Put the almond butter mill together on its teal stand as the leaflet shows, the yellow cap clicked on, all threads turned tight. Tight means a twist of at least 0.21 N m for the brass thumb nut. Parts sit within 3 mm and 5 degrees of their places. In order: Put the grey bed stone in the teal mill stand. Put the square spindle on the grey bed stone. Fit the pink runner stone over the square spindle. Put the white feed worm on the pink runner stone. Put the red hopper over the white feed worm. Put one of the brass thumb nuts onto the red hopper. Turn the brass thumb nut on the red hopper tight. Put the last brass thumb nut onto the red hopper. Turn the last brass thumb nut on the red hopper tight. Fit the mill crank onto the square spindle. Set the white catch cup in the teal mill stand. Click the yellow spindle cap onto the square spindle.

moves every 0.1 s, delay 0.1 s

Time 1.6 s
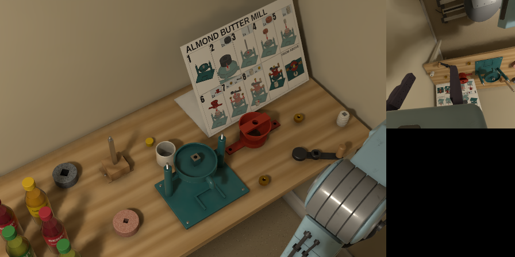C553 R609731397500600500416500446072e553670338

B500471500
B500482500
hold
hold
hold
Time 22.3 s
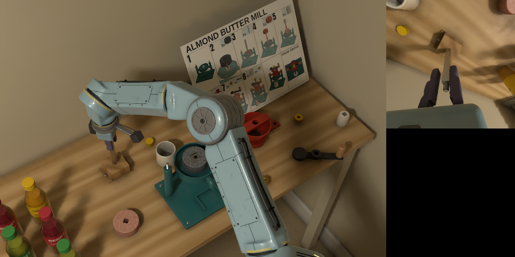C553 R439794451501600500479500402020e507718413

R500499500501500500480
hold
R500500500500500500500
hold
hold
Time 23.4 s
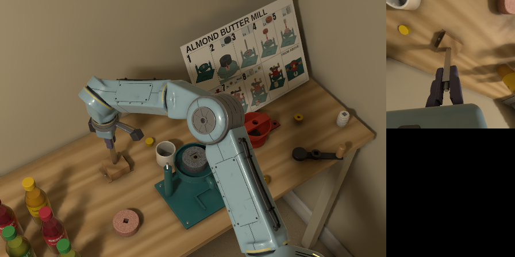C553 R440788451500600500479501402011e507715412

R504458500500501500500e507483491
R518459498500508500500
R534464495500515500500
R546469494500520500500
R551473493500521500500
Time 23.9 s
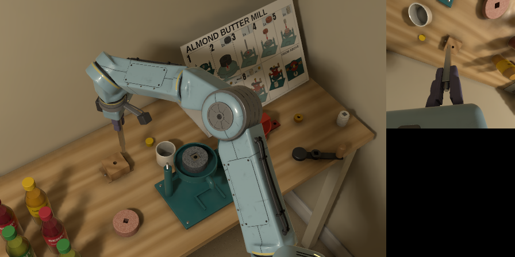C553 R453768449500600501460501408011e519700404

R553478493500521500500
R555481492500522500500
R556485492499522500500e537475474
R555488493499521500500
R552494494500519500500
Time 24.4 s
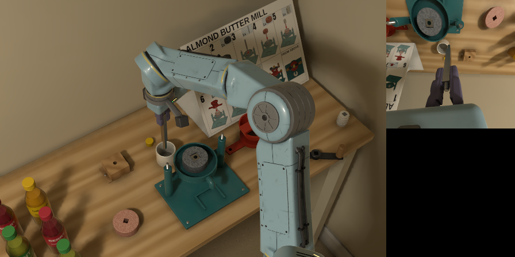C553 R482758445500600500427500432011e538685389

R544501494500516499500
R530509496500511499500
R517514498500506500500
R506511499
hold
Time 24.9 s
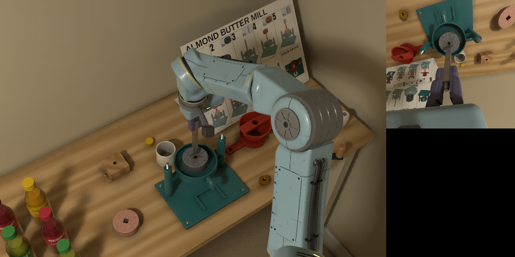C553 R496763442500600501416501445011e544681383

hold
hold
R500500500
R499502499499500500500
R499503499
R500504500
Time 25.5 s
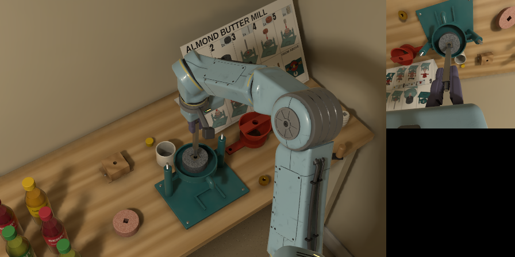C553 R496764442500600500416500445011e544682384

R500505500
R500505500
R500505500
R500505499
R500506500
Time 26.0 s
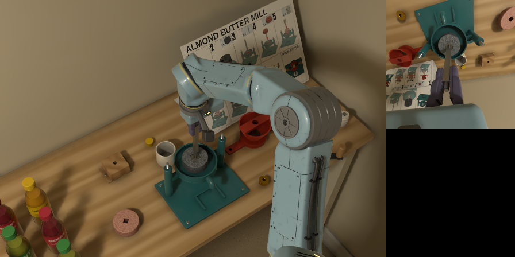C553 R496767442500600500416500445011e544682385

R500505500
R500505500
R500505500
R500505500
R500505500
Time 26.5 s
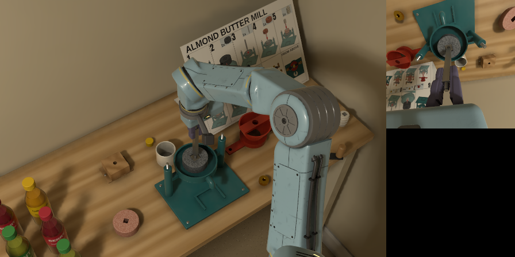C553 R496770442500600500416500445011e544683386

R500506500
R500506500
R500505500
R500504500
R500504500
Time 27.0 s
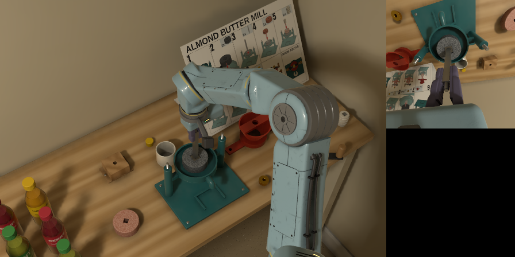C553 R496773442500600500416500445011e544684388

hold
hold
R500500500500500500516
hold
hold
hold
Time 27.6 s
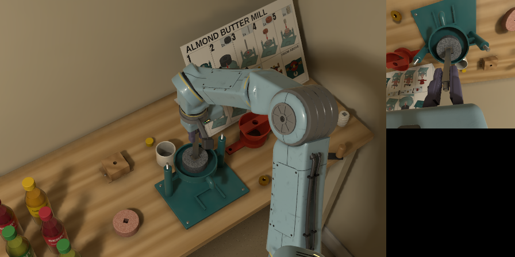C553 R496773442501600500416500445020e543684388

hold
hold
R497500498
R495497496e501500499
R496484497
R498471499
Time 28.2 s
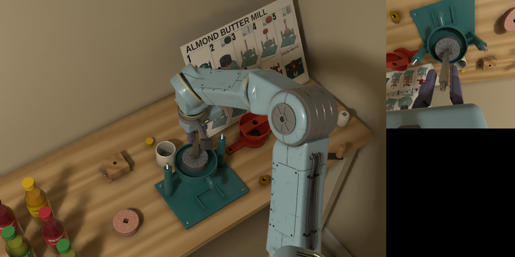C553 R495773441501600500416500445027e543684388

R495464498
R489466496
R475479490498499498500
R461497483495498497500
R454515479492497495500
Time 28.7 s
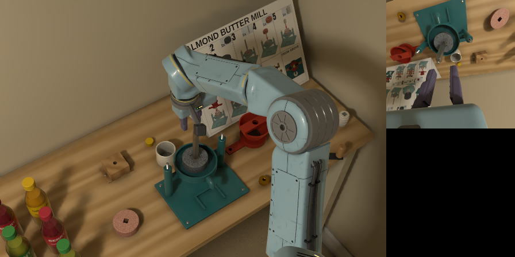C553 R489757439501600499416501445027e540681382

R454525476490496493500e468521529
R455531476490496492500e464526530
R457534476490496492500e460529528
R460536475490496492500e458532524
R462539475490496491540e456535522
